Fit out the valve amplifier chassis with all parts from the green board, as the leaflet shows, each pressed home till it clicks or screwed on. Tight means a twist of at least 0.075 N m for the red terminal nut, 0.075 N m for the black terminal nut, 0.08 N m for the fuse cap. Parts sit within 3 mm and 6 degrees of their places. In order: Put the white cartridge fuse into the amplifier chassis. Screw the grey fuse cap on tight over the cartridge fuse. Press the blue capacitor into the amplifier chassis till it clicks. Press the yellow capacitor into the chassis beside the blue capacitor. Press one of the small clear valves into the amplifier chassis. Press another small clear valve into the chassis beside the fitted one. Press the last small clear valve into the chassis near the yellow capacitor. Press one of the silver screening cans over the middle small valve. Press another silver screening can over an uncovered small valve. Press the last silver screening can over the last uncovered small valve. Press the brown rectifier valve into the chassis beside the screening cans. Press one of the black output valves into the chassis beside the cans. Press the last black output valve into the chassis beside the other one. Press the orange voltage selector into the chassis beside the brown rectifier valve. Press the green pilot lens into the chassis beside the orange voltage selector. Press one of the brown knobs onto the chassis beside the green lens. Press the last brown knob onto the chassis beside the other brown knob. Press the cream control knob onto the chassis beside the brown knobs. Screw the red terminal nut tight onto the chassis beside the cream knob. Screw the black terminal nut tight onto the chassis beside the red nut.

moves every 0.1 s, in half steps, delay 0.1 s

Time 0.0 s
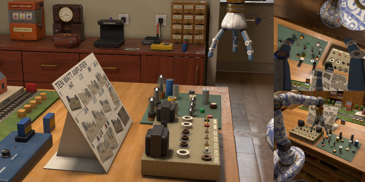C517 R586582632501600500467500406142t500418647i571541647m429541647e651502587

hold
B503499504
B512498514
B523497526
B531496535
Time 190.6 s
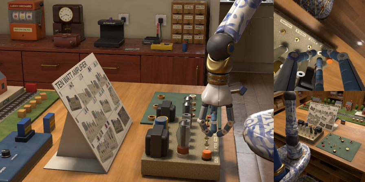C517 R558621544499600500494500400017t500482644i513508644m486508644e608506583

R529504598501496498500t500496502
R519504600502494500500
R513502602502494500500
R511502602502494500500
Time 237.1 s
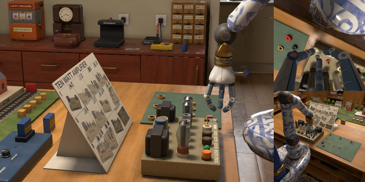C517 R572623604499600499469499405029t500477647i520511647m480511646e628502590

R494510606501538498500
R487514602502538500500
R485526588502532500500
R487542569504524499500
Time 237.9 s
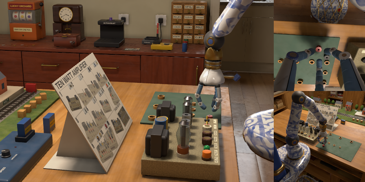C517 R569634631501600500440500420031t500477647i520512647m480512647e611506605

hold
hold
hold
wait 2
R498520500
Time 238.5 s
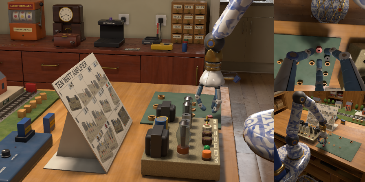C517 R569635631500600500441500420031t500477647i520512647m480512647e610506605

R496540501
R495540503
R498528500t500503500i497499500m503499500
R500516500500502502500t500505500i495497500m505497500
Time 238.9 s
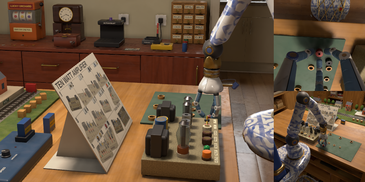C517 R568642632501600500441500420031t500477647i520512647m480512647e605509609

Rt500505500
R500502500t500505500i495497500m505497500
Rt500505500i495497500m505497500
Rt500505500i495497500m505497500
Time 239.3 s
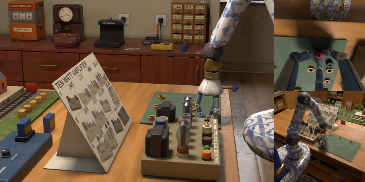C517 R568643632500600500440500420018t500483647i515509647m486508647e603510610

Rt500501499i498499499m502499499
Rt500506497i492495495m507496496
Rt500511494i486492491m513492491
Rt500514493i483490489m517490489
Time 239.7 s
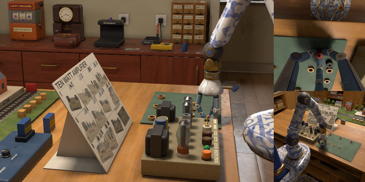C517 R568643632500600500440500420015t500484647i513508647m487507646e603510610

Ri484490490m516491490
R500494500
R499472494i485490491m515491491
R497448486500498500500
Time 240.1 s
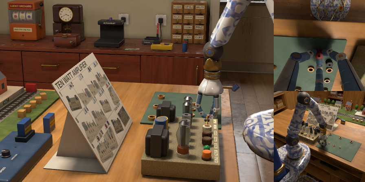C517 R568641631500600500440500420014t500484646i513508646m488507646e605509609

R496442472500488500500
R491450463500476500500
R490462457500468498500
R489468453500464498500
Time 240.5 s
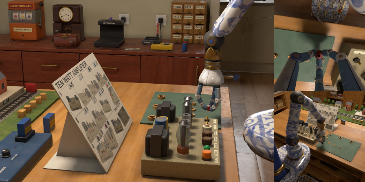C517 R567631625500600501450500413014t500484646i513508646m488507646e612505602

R488474449498462500500
R489476445498462500500
R488478441500462500500
R486478442500462500500
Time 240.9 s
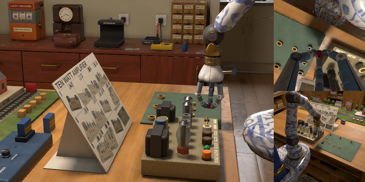C517 R564624612500600501480501402014t500484646i513508646m488507646e619503596

R486478440498460499500
R486478442498462499500
R487478443498462500500i486489491
R487480445498462500500
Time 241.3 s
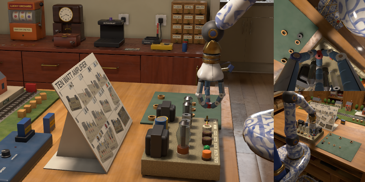C517 R561620599500600500509500400014t500484646i513508646m488507646e622503592

R488486449500462500500
R490494455500464500500
R492508457498470500500
R491520459498478500500
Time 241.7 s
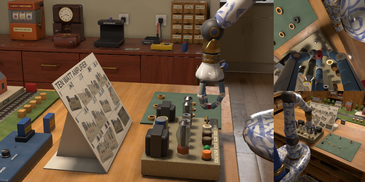C517 R559619589500600500535500406014t500484646i513507646m488507646e621503591

R494528473500488500500
R497526488
R499518496
R500508500
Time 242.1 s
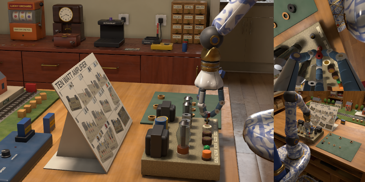C517 R558624585500600500540500408014t500484646i513507646m488507646e615504592

hold
hold
R500500500
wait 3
R502504500
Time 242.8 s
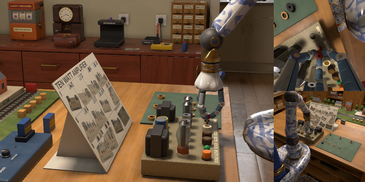C517 R558624585500600500540500408014t500484646i513507646m488507646e615504592

R504508499t500514493i486489491m514491492
R502510500
R500510500
R500510500
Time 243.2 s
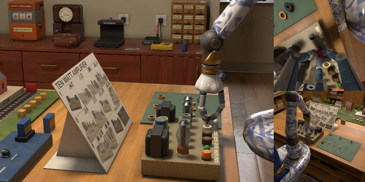C517 R558626585500600500540500408014t500484646i513507646m488507646e614504592

R500510500
R500512500
R500510500
R500510502
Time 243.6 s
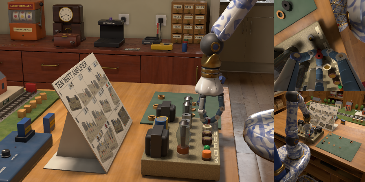C517 R558629585500600500540500408014t500484646i513507646m488507646e611505593

R500510502
R500510500
R500498500
hold
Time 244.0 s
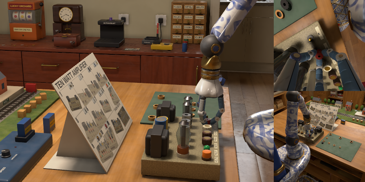C517 R558629585500600500540500408014t500484646i513508646m488507646e611505593

hold
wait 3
R502502500500528500500t500513494i488488492m513491492
R502502500498552500500t500512494i488489493m512491493
R502502501496544509500i489490493m511492493
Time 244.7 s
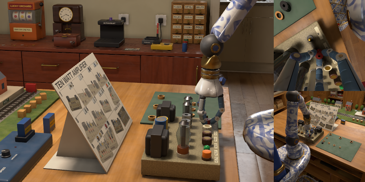C517 R558629585500600500527500404014t500484646i514507646m488507646e611505592

R504502501498528517500m511492494
R506502501497522523500t500511495i489491494
R504504501497524521500m511492494
R504504501493554512500
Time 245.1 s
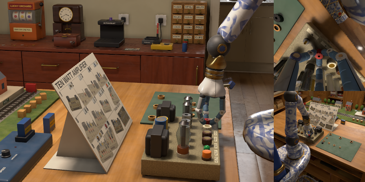C517 R558629585486599499505500400015t500484646i513507646m487507647e618503591

R502504500484588504500i490491495
R500504500482604500500i491491495
R502504500482606500500
R502504500482606500500
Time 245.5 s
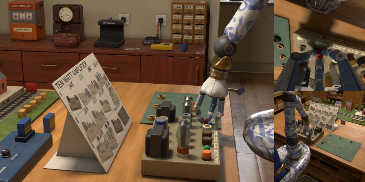C517 R558629585483599500445490417015t500484646i513507646m487507647e619503590

R502504500479606499500
R501504498479604499500
R501504498480606501500
R501504498482606500500
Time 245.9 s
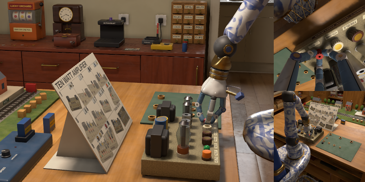C517 R558629585483599499403483483015t500485646i513508647m487508647e619503590

R500504498481606498500
R500504498479606499500t500509496i489490493m511491493
R499504496480608501500
R499504496482606500500
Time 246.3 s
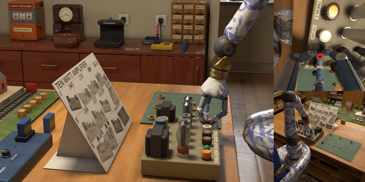C517 R559629586483599499421487559015t500485645i514508647m488508646e619503589

R499502496482604500500
R497502497480604501500
R497502497480606501500
R497502497482606500500
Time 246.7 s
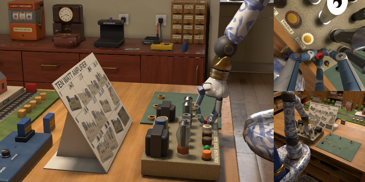C517 R559630585483599499486498599015t500485646i514508647m488508646e619503589

R497502497482606500500t500507497i490493495m507493496
R498502499480606501500t500503499i497498498m502497499
R498502499482600500500t500499500i500501500m499500500
R498502499488564501500i501501500m499501500
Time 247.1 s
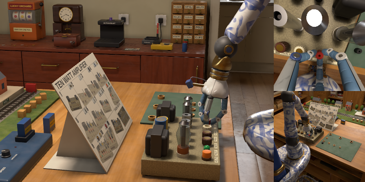C517 R559630585483599500561511579016t500484646i515508647m488508645e619503588

R498500499t500499499i501501500m498501500
R500494500500500500500t500498500i502501500m498501500
R500488500502490500500t500496500i503502500m497501500
R502486500504478501500t500498500
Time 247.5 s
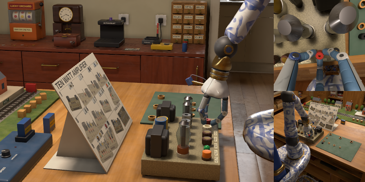C517 R559629585483599500573513567021t500482646i517509647m486510646e620503588

R502488500506468501500t500498500m497501500
R502492500506464501500i501501499
R500496500506464501500m498500500
R500498502506464499500m498500501
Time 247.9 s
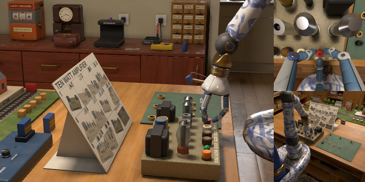C517 R559627585482598500555510583026t500479646i519510647m483511646e622502589

R500496502506464499500t500499501
R500496500506466501500
R500498500508460500500t500499500
R500498500513434501500
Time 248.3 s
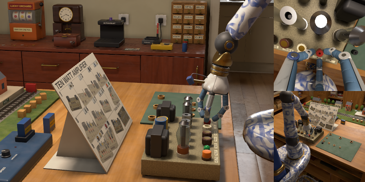C517 R559626585483598500530506595028t500478647i520511646m481511647e623502589

R500498500516408500500
R500498500518396500500
R500498500519392502500
R500500500519392502500
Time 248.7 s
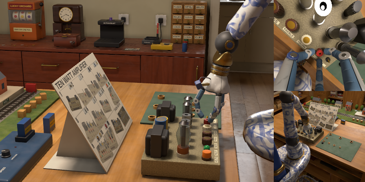C517 R559626585483598500463494593028t500478646i520511646m481511647e623502589

R500500500520390499500
R498500500520392499500
R500500500519394502500
R502500500519394502500
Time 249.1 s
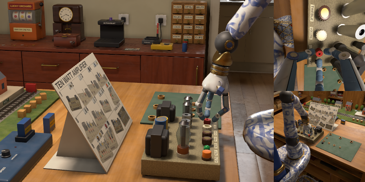C517 R559626585483599500412485544028t500478646i520511646m481511647e623502589

R500500500520392499500
R500500500520390499500
R500500500519392502500
R500498502519394502500
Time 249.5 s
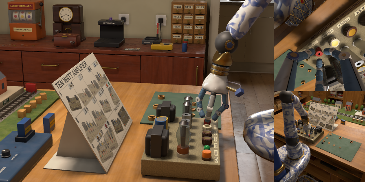C517 R559626585483599500408484464028t500478646i520511646m481511647e623502589

R500498502521392501500
R500500500520392499500
R500500500520392499500
R500500500519394502500
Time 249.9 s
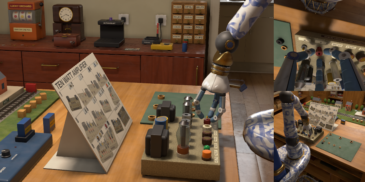C517 R559626585483599499474495404028t500478646i520511646m481511647e623502589

R500500500519394502500
R500500500521392501500
R498502500521392501500t500498500i501501500m499501500
R500504500521392501500
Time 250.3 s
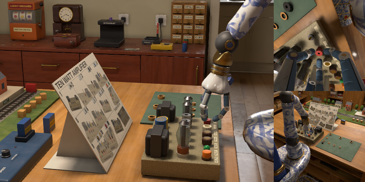C517 R559626585482598500551509415029t500478646i520511646m481511647e623502589

R500504500518398500500t500499500
R498508500514422499500m499500500
R498512500508450500500t500502500i498499500m503498500
R498512500506464501500t500505500i496498500m504497500
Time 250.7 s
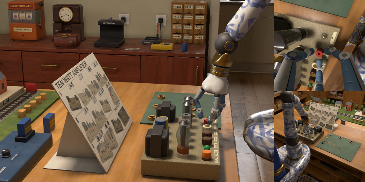C517 R559627585483599500592516465031t500476646i520512646m480512647e621503589

R498512500504472501500m505497500
R498506500502484501500t500505500i496498500m505497500
R500502500t500505500i496498500m505497500
Rt500505500i496498500m505497500
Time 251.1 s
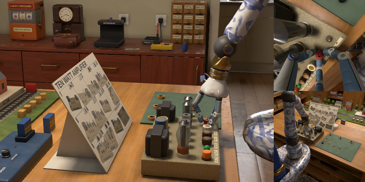C517 R558629585483598499597517482020t500482646i516509647m485508647e619503589

Rt500499500i498499500m501500500
R500500500498508500500t500503498i495497497m505497497
R500500500492546500500t500507496i491495495m510494494
R500500500485586499500t500511495i487493493m513493492
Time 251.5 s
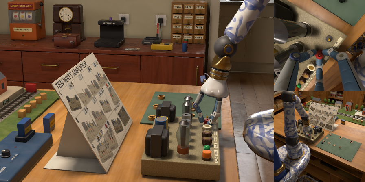C517 R558629585482598499595517475017t500483646i515508647m487507647e619503589

R500498500481604498500i488494494m512493493
R500498500479608499500
R500498500479610499500
R502498500481608498500t500509496
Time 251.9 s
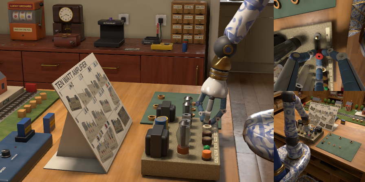C517 R558630585483598499550508414015t500484646i515508646m488507646e619503589

R502500500481606498500
R502500500480608501500
R501498498480610501500
R501498498479610499500
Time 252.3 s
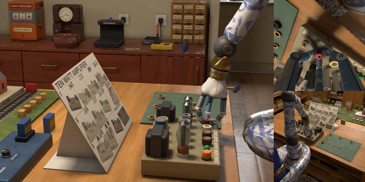C517 R558630585482598500472495404015t500484646i514508646m487507647e619503588

R501500498479608499500
R500500498479608499500
R499500496480608501500t500507497m514493492
R499500496480608501500
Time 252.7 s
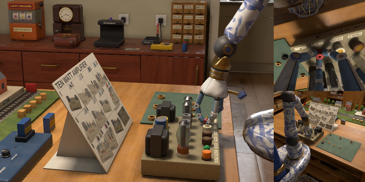C517 R558630586483599500416485447015t500485645i514508646m487507647e619503588

R499500496480608501500
R499500496480608501500
R499500496480608501500
R497500497480608501500
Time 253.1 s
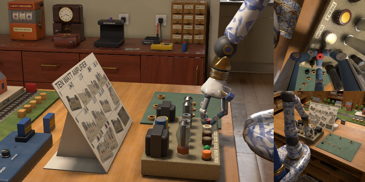C517 R559630585483599500408484537015t500485645i514509646m487507647e619503588

R497500497480608501500
R498500499480608501500
R498500499480608501500i488493493m514494493
R497500497480608501500
